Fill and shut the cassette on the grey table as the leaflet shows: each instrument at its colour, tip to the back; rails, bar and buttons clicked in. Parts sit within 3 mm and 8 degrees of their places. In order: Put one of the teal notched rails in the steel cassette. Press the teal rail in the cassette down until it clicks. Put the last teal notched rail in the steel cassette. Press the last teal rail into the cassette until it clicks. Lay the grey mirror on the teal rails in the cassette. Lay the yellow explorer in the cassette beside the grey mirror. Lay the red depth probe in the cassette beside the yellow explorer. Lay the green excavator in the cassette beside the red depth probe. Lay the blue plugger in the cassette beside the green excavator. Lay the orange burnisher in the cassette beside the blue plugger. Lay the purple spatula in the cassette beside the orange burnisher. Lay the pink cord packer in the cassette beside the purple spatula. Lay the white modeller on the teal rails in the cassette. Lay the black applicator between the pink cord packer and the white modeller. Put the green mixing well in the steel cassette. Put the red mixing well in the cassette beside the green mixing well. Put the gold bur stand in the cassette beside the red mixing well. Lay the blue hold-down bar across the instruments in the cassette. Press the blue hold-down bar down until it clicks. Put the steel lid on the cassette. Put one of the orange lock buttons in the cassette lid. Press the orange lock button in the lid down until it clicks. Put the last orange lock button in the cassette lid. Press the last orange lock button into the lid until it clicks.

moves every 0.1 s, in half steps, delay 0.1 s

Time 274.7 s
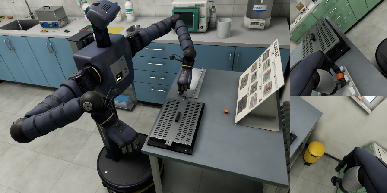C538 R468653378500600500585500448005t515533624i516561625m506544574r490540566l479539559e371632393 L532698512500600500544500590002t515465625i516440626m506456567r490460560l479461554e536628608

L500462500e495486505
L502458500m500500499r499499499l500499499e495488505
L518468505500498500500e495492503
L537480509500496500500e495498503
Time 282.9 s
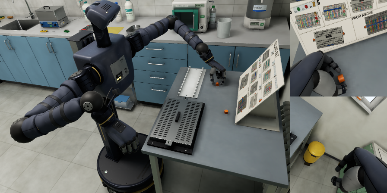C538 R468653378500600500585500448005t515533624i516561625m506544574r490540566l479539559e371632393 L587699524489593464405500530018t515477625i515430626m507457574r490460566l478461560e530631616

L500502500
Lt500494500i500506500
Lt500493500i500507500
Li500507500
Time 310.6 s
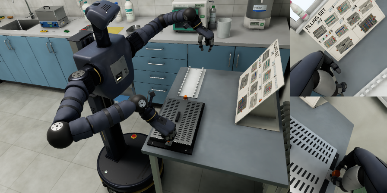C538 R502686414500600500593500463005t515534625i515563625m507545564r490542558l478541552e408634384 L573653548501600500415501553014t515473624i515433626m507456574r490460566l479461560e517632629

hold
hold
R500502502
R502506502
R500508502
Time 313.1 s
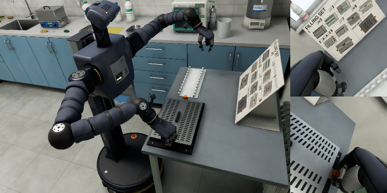C538 R503690414500600500593500463009t515531625i515565625m507545564r490541557l478541552e409636384 L572653548501600500415501553014t515473624i515433626m507456574r490460566l479461560e517632629

Ri500501500m500497505l501498503
R500498500t500498500l500499505
R500488500m500498505r500500502
R500478500r500500502l500500503
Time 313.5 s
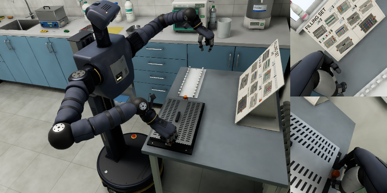C538 R503689414500600500593500463013t515527625i515567625m507542569r490540561l479539556e409636384 L572653548501600500415501553014t515473624i515433626m507456574r490460566l479461560e517632629

R507480497r500500502
R517486494m500500502r500500502l501500502
R523492493r500500502e518488501
R522498491m500501502r500500502
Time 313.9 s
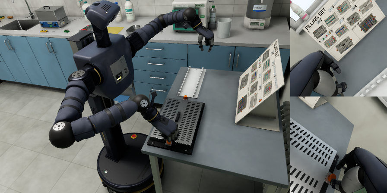C538 R505685414500600500593500463013t515526625i515567625m507542572r490540564l479539559e410634384 L572653548501600500415501553014t515473624i515433626m507456574r490460566l479461560e517632629

R513502494r500500502
hold
Rm500501501
hold
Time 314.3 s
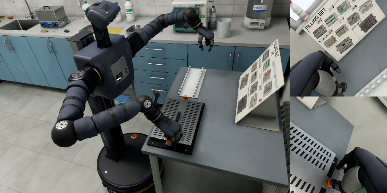C538 R507686412500600500593500463014t515526625i515567625m507543573r490540566l479539560e412633384 L572653548501600500415501553014t515473624i515433626m507456574r490460566l479461560e517632629

hold
R500504500
R500508500
R500512498
R500514498
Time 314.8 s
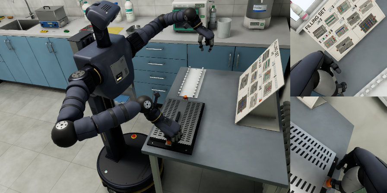C538 R507686413500600500593500463014t515526625i515567625m507543574r490540566l479539560e412634384 L572653548501600500415501553014t515473624i515433626m507456574r490460566l479461560e517632629

R500520498
R500524498t500502499
hold
hold
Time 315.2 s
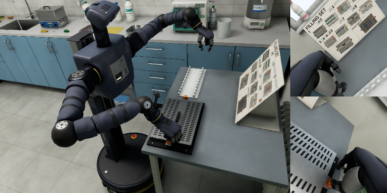C538 R507687413500600500593500463014t514526624i515567625m507543574r490540566l479539560e413634384 L572653549501600500415501553014t515473624i515433626m507456574r490460566l479461560e517632629

hold
Rt501502501
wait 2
R501508496
R499492496t501497501i500505500
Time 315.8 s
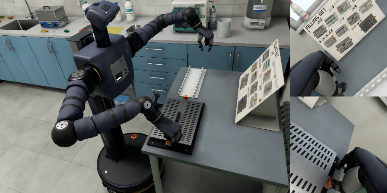C538 R507687413499600501593501463013t515527624i515567625m507543574r490540566l479539560e413634384 L572653549501600500415501553014t515473624i515433626m507456574r490460566l479461560e517632629

R493464491t501486500i500513500
R482436485498502498500t501477500i500521500
R460426470498506498500t500473499i500525500
R442430453500510498500t500473498i500525498
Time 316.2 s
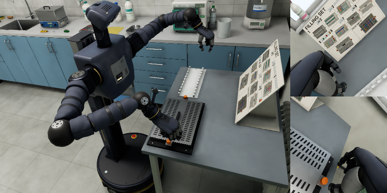C538 R503676409500600500592500461043t516507625i515587626m507543574r490540566l479539560e406631384 L573653548501600500415501553014t515473624i515433626m507456574r490460566l479461560e517632629

R432440442500510500500t499481498i500518498
R428448439500508502500e417490512
R426452437500508500500
R424454436500510500500
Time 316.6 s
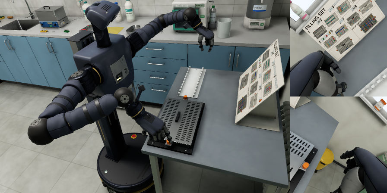C538 R487663395501600500589499454071t515488623i515606624m507543574r490540566l479539560e388629387 L573653548501600500415501553014t515473624i515433626m507456574r490460566l479461560e517632629

R426460439500510502500
R433466444500508502500
R442474451502506500500
R455478461500506500500
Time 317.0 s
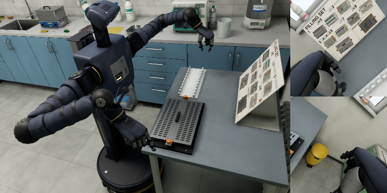C538 R472656383501600500586499449071t515488623i515605624m507543574r490540566l479539560e374632392 L572653548501600500415501553014t515473624i515433626m507456574r490460566l479461560e517632629

R468484473
R480490483
R491496491
hold
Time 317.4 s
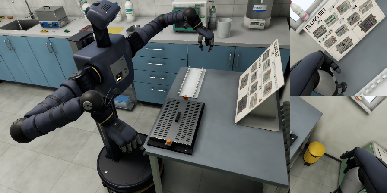C538 R467653379501600500585499447071t515488623i515605624m507543574r490540566l479539560e371633393 L572653548501600500415501553014t515473624i515433626m507456574r490460566l479461560e517632629

R500500500
hold
hold
hold
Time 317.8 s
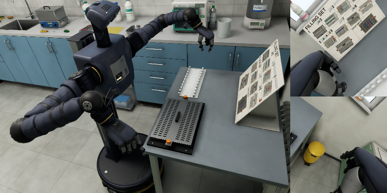C538 R467653379500600500585499447071t515488623i515605624m507543574r490540566l479539560e371633393 L572653548501600500415501553014t515473624i515433626m507456574r490460566l479461560e517632629

hold
hold
hold
hold
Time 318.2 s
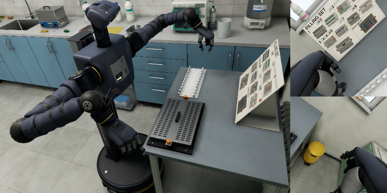C538 R467653379500600500585499447071t515488623i515605624m507543574r490540566l479539560e371633393 L572653548501600500415501553014t515473624i515433626m507456574r490460566l479461560e517632629

done
